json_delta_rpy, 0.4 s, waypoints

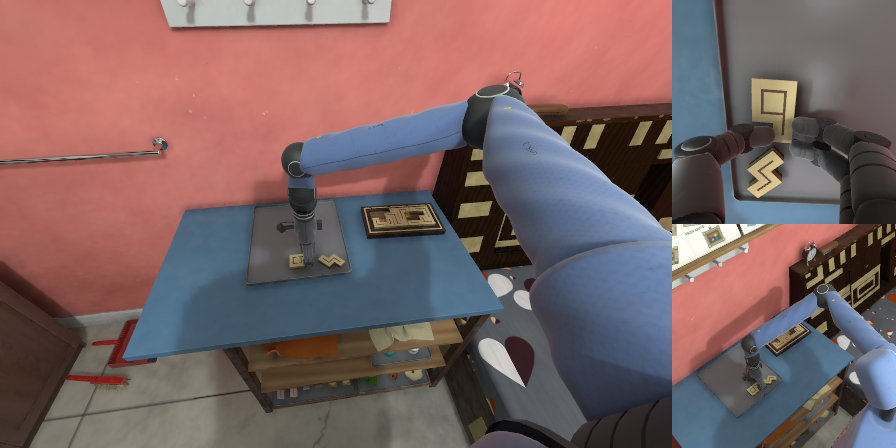R 744 -62 25, -1 1 -100, 100 -9 -1, 17, tips 0 -22 159, 15 18 160, -15 18 160. Base. Camera 139 -23 728, 71 -16 -68, -22 -98 0

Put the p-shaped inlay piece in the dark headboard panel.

{"arm": {"position": {"x": -0.5, "y": -1.2, "z": 27.9}, "rotation": {"roll": 0.2, "pitch": -0.9, "yaw": 0.0}, "grip": 0.02, "thumb": {"thumb_x": 0.0, "thumb_y": 5.2, "thumb_z": -2.5}, "index": {"index_x": 0.0, "index_y": -3.8, "index_z": -1.9}, "middle": {"middle_x": 0.0, "middle_y": -4.7, "middle_z": -2.0}}, "base": {"forward": 0.2, "left": 0.1, "turn_left": 0.0}}
